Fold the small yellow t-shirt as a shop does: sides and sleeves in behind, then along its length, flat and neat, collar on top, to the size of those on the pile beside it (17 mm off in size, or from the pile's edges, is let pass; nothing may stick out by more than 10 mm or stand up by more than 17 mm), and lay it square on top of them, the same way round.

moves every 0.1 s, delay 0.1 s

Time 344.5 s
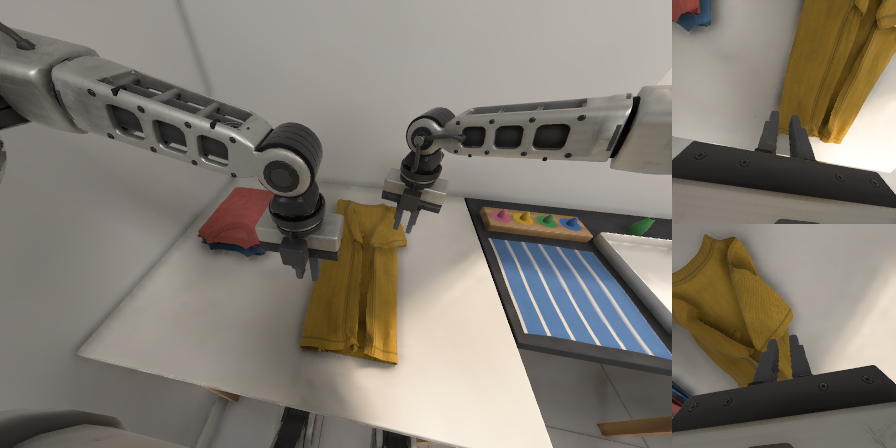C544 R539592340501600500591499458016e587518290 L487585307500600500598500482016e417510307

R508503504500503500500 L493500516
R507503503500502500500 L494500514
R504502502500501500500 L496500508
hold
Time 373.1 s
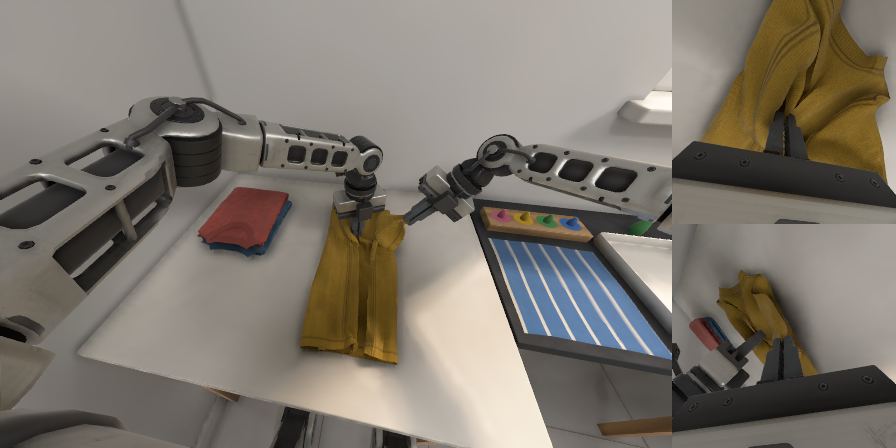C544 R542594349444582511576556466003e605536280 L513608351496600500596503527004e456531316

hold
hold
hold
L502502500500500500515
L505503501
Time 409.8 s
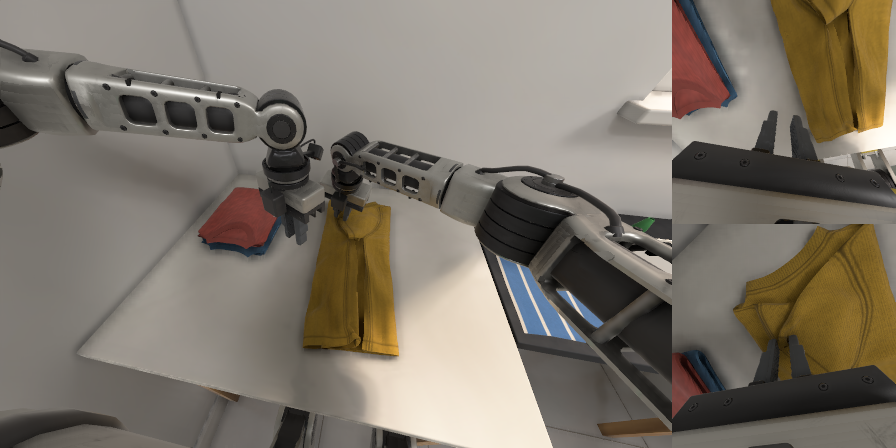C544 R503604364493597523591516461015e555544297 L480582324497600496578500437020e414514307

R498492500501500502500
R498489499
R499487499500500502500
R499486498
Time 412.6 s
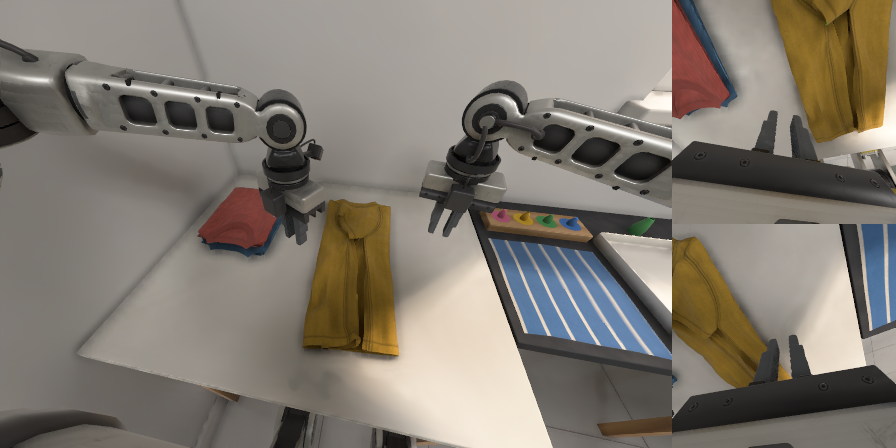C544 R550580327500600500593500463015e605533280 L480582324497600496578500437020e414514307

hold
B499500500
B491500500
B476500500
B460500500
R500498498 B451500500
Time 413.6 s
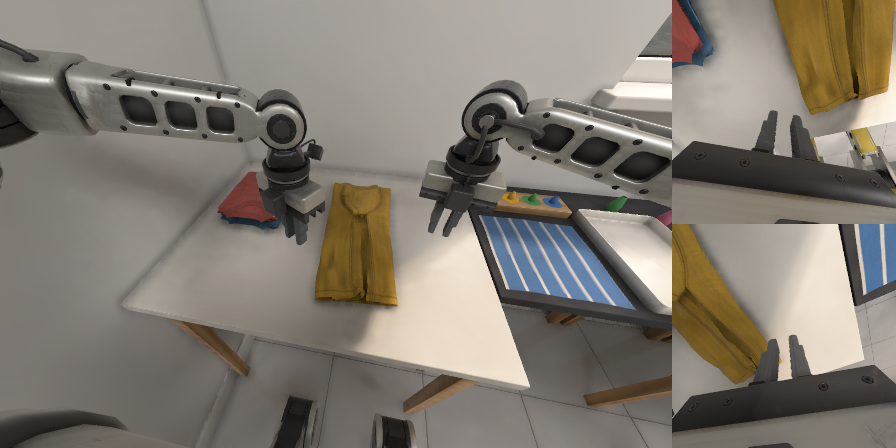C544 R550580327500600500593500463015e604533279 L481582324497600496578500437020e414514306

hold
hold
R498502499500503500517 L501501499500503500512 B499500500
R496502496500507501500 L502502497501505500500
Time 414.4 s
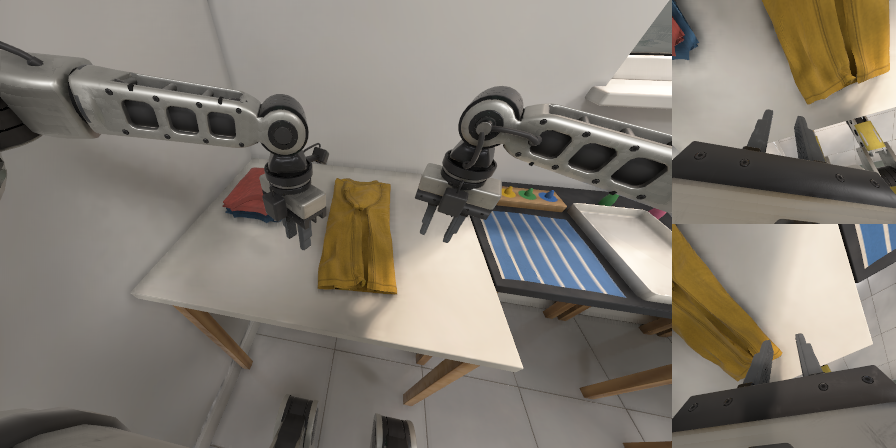C544 R547582325499600501586502450032e605534280 L482584323498600498570500429032e414515307

R492506493500513501500 L505505496502510500500
R492507493501514502500 L505505496501511499500
R491507493501515502500 L505505495501511499500
R491506493500515501500 L506506494502512499500
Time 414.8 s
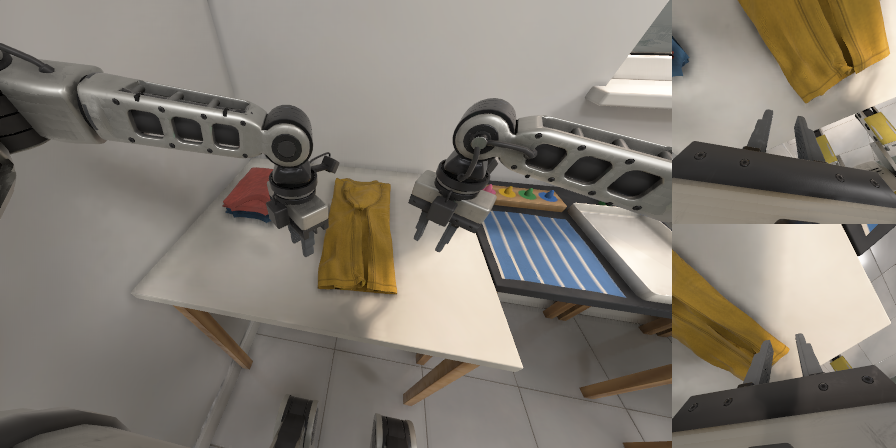C544 R544584322497600502575504433032e605536280 L484586321499600501558501419032e416516308

R491507493500515501500 L506506495502512499500
R491507492501516502500 L506506495502512499500
R490508492501516502500 L506506495502512499500
R490508492500516502500 L506506494502512499500e505501502
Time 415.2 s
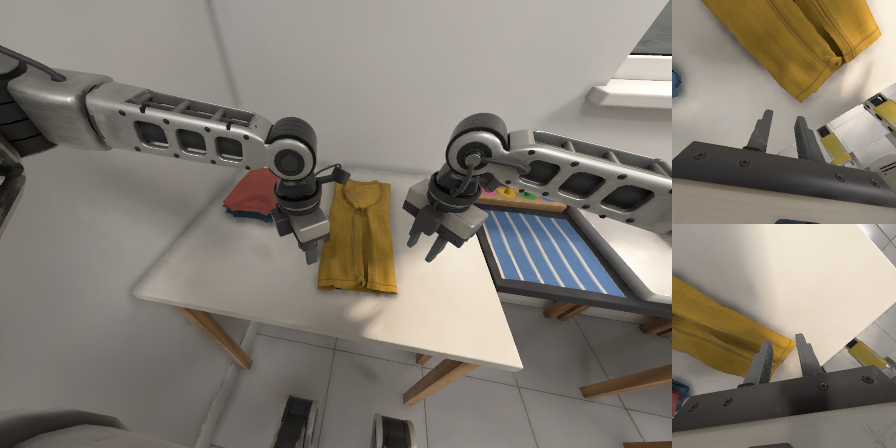C544 R540587318495600504557506418032e605538280 L487589318500600504543503410032e417518309

R490507492500516502500 L506506494501513499500e505501502
R491507493501516501500 L506506495501513499500e505502502
R491507493501516501500 L505507495502512499500e502501501
R491507493500515501500 L505506495502511499500e502501501
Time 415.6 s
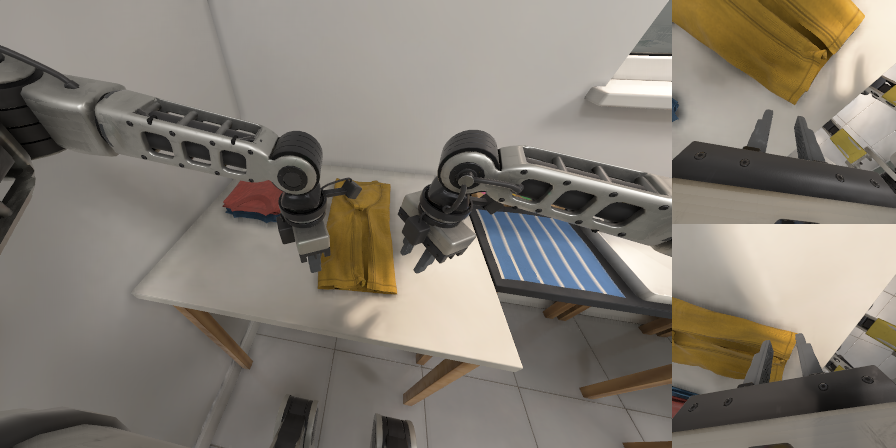C544 R536591315494600506536508407032e604541280 L489591316502600506525505403032e418518310

R492507493500515502500 L506505495502511499500
R492506493501514502500 L506505495502511499500
R492506493501513501500 L505506495501510499500
R492506494500512501500 L504505496501510499500
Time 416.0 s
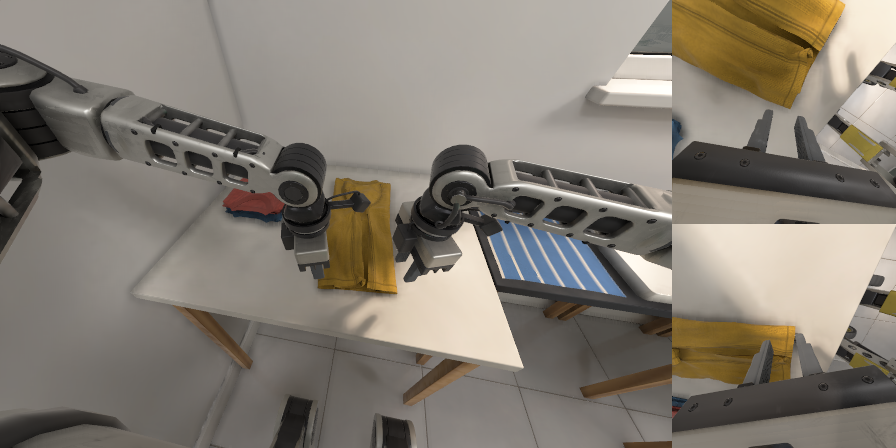C544 R532593312493599508515509402032e602543281 L492593314505600508509508401032e420519311

R493505495500512501500 L504504497501509500500
R494505495501511501500 L504504496501508500500
R494504495501509501500 L503504497501507499500
R495503496500507501500 L503503497501506499500
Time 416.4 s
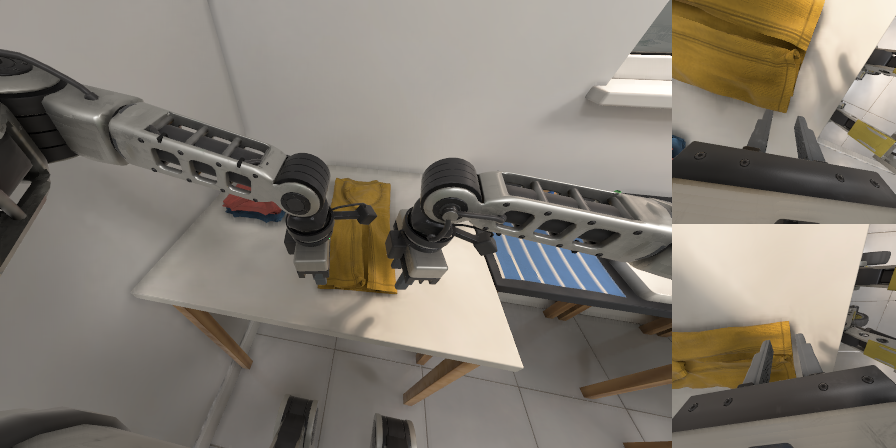C544 R529595310494599510498510401032e601545281 L493595312507599509496509400032e421520311

R497502498500505501500
hold
L500500500500501500500
hold
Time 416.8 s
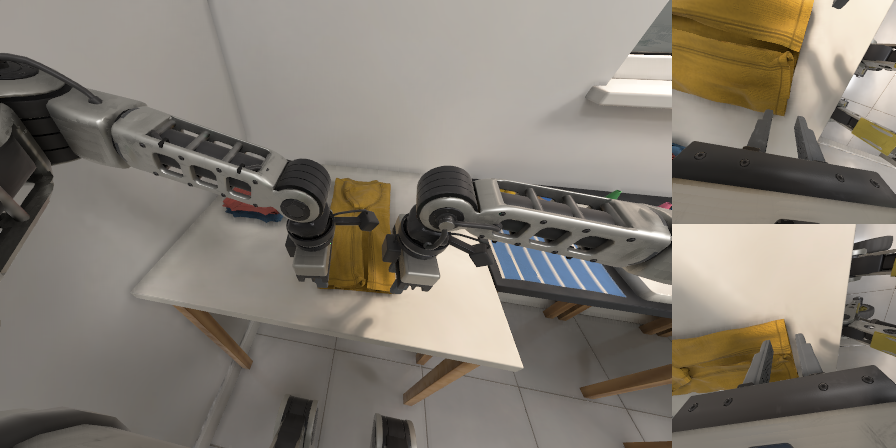C544 R528596309493599511492510401032e601545281 L494596312508599509492510401032e421520311

hold
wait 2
R500503500500500500497 L500503501
R500505501 L500506501
R500508501 L500508501
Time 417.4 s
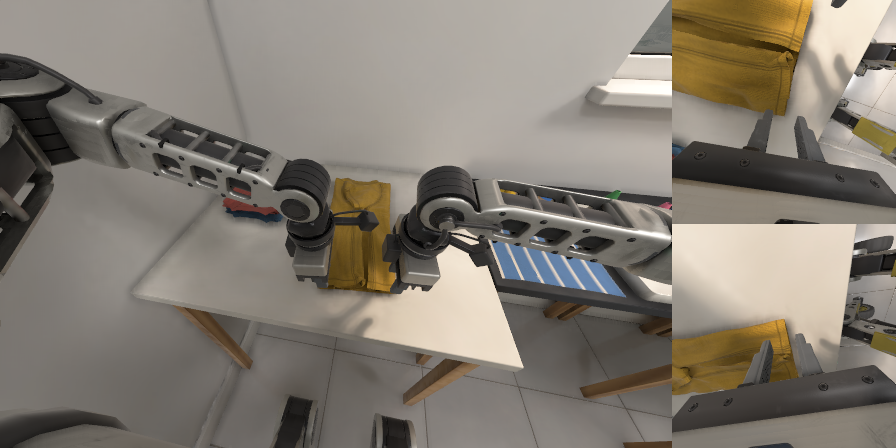C544 R528597309493599511492510401029e601546281 L494597312508599509492510401032e421521312

R500509500 L500508501499500500500
R501510500 L500510501
R501510501 L501511501499500500500
R500510501 L501511501
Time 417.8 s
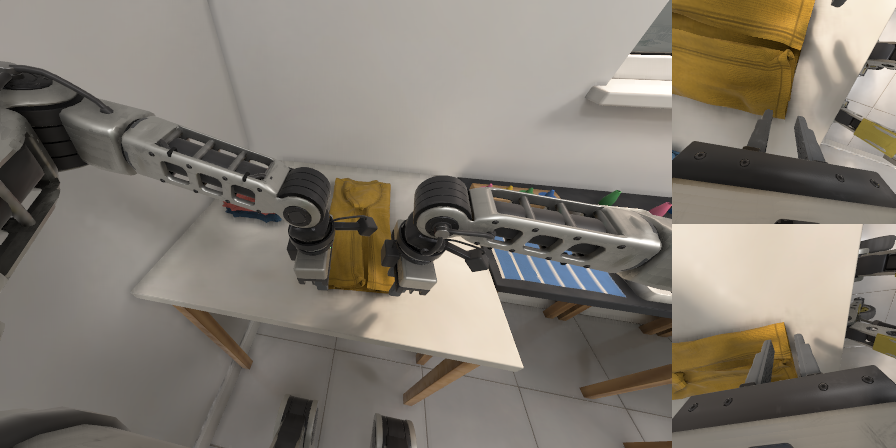C544 R529601309493599511492510401029e601548281 L494601312508599508492509401032e422524312

R500510501 L500511501499500500500
R500511501 L500511501
R500511501 L500510501499500500500
R500510501 L500510501
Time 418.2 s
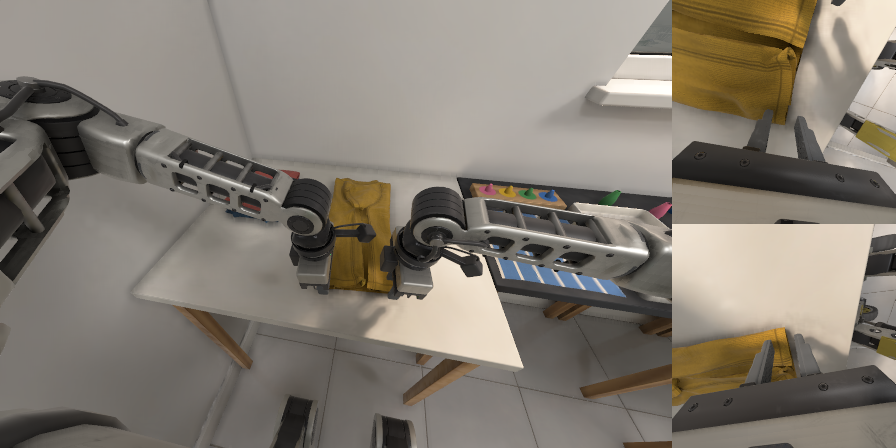C544 R529605310493599510492510401029e600550280 L494605313508599507492507401032e422527313

R500509501 L500509501499500500500
R500508500 L501508501
R500506500 L500506501
L500504500
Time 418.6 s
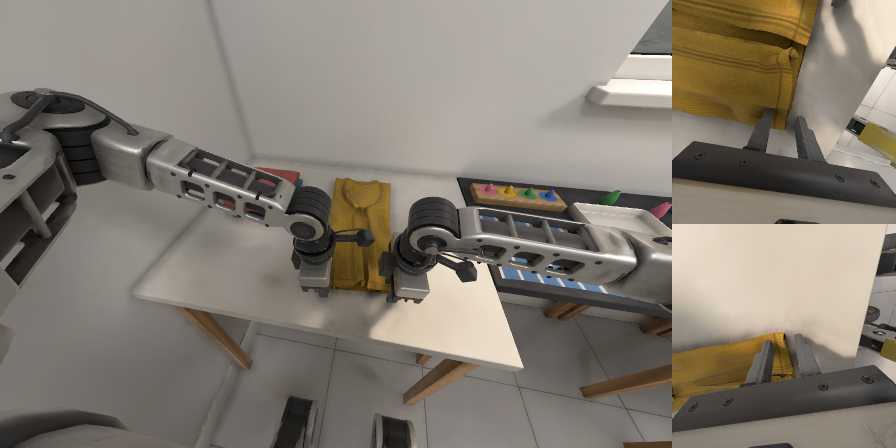C544 R529609310493599511492510401029e600552280 L494609313507600506491506401032e423528313

hold
hold
R501503503502500499490 L500503503502500500487e503496501
R501502505504500499500 L500503505504500500500e503496501
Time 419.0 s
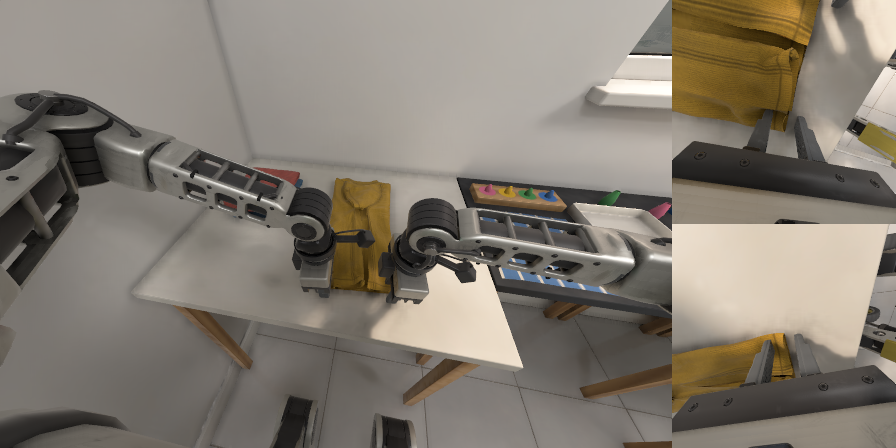C544 R529610311494599512492511401020e600552280 L494610314507600506491507401021e423529313

R501502504503500500500 Le500501500
R501502502501500500497
hold
hold
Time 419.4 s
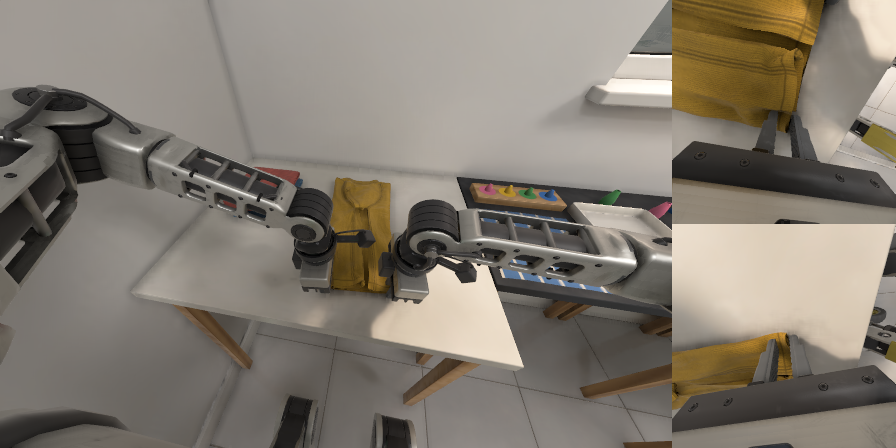C544 R529608311494599514492513401017e600551280 L494609314507599508491509401019e424527313

R500502502
R500502502501500500493 L500503503502499500490
R500502504503500500500 L500503504503499499490
R501502504504500500500 L501503505504500499500
L501503505504500499503
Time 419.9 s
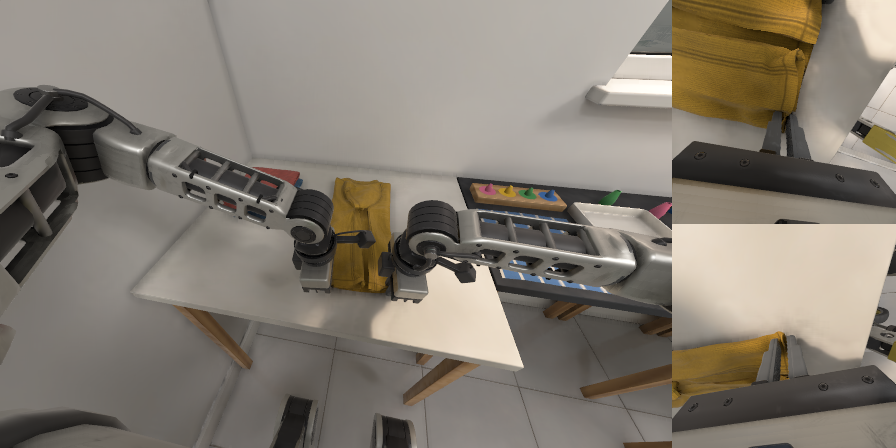C544 R529608312494598517492516402011e601551280 L494609314508599510492511401009e424527313

R500503502501500500500
L500503503501500500500
hold
hold
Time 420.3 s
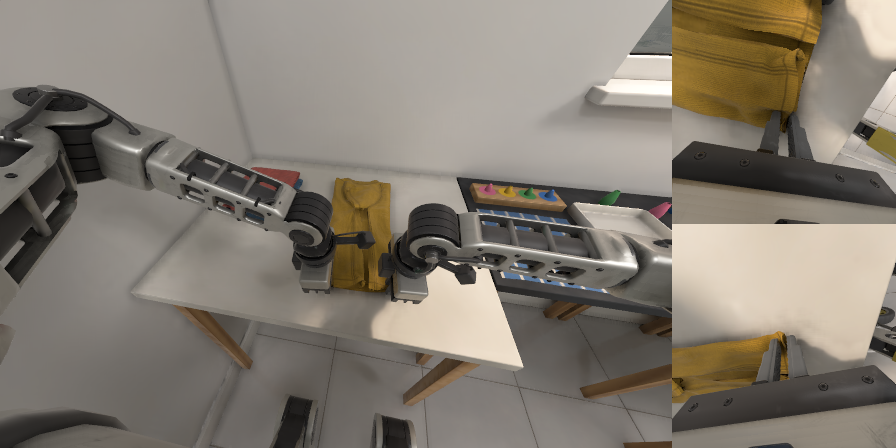C544 R529608312494598518492518402011e601552280 L495609315508599512492513401012e424527313

hold
R501503503500500500495 L500503505501500500494
R501503505500500500495 L500503506501500500494
R501503505501500500495 L500503506501500499494
L500503503501500499495
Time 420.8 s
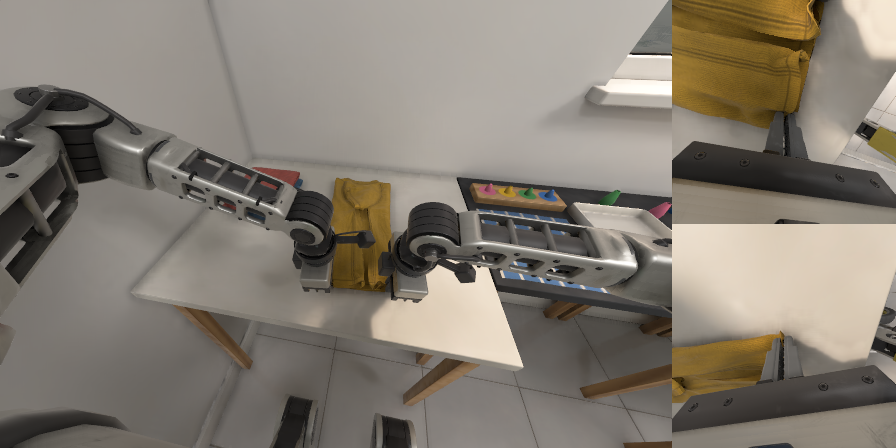C544 R529608313494598518492518402003e600551280 L495609316507599513492513401004e424527313

hold
L500503501
R501503500499501500490
hold
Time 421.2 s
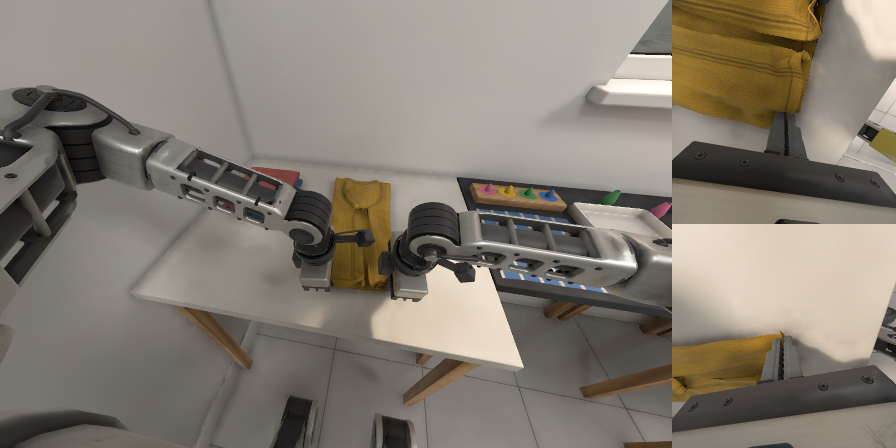C544 R529608313494598519492519402003e601551280 L495609316508599514492514401002e423527313

hold
hold
R500501500 L500501500499500500500
R500498499499500500500 L500498500
R500495499 L499495500499500501500
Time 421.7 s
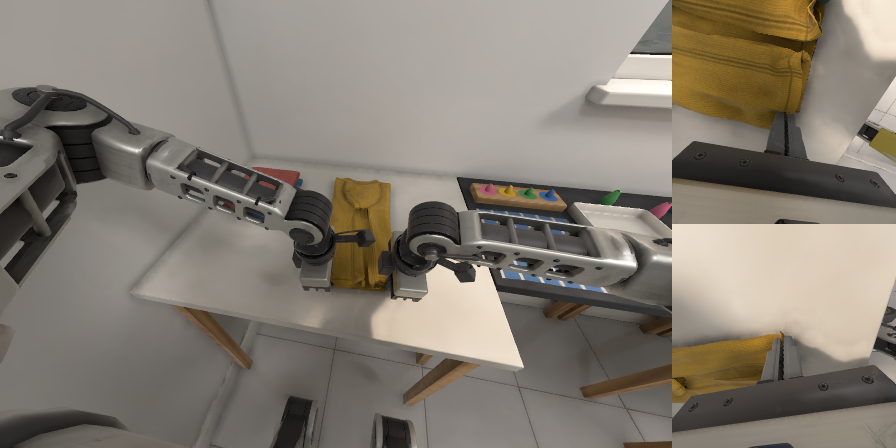C544 R529608313494598518492518402003e600551280 L495608316508599513492514401002e423527313

R501492499499500500500 L499492499499500501500
R500491499498500500500 L500491498498500500500
R500491498e500492502 L500491498
R500492499 L500493499
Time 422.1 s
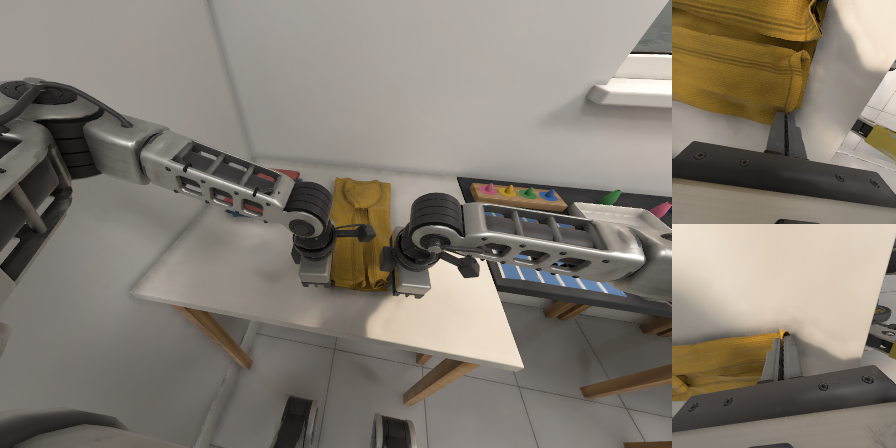C544 R529605312494598516492516402003e601549280 L494605315508599511492512401002e423525313

R500494499499500500500 L500494499499500500500
hold
hold
R500500500 L500500500
